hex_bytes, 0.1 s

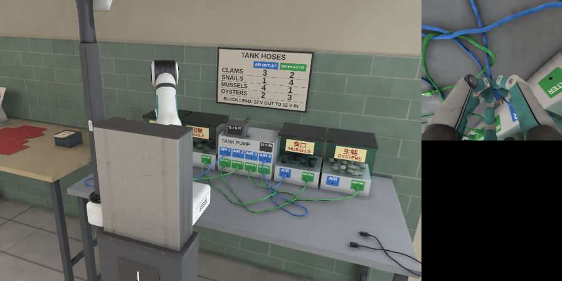R -195 680 1586, 12 99 7, 67 -13 73, 12, tips 0 -11 145, 11 -2 144, 13 11 145, -12 8 146, -6 -2 143. Base. Camera 751, 1 34 94, 100 -2 0

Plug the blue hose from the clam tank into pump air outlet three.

70D85B7957FE7FC77FFFF800800800800800800800800800800800800800800800800800800
